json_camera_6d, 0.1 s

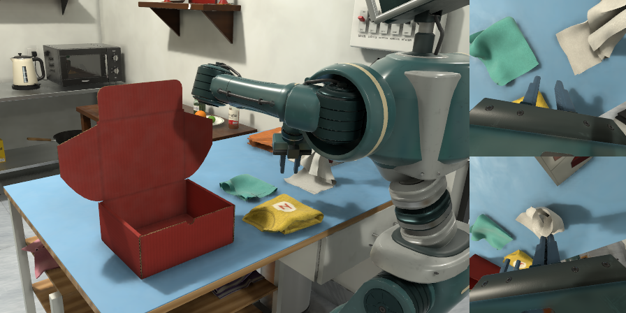R 294 -58 1460, -11 99 12, 95 7 30, 2. L 165 37 1319, -1 76 65, 100 1 0, 30. Base. Camera 570, 3 -94 -33
{"right": {"position": [0.294, -0.058, 1.460], "rotation": [-0.285, -0.147, 0.947, 0.952, 0.071, 0.298], "gripper": 0.002}, "left": {"position": [0.165, 0.037, 1.319], "rotation": [0.002, -0.650, 0.760, 1.000, 0.008, 0.005], "gripper": 0.030}, "base": [0.000, 0.000, 0.000]}

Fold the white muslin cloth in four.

{"right": {"position": [0.305, -0.057, 1.466], "rotation": [-0.410, -0.187, 0.893, 0.904, 0.047, 0.425], "gripper": 0.000}, "left": {"position": [0.163, 0.034, 1.326], "rotation": [0.110, -0.608, 0.787, 0.994, 0.071, -0.084], "gripper": 0.030}, "base": [0.000, 0.000, 0.000]}
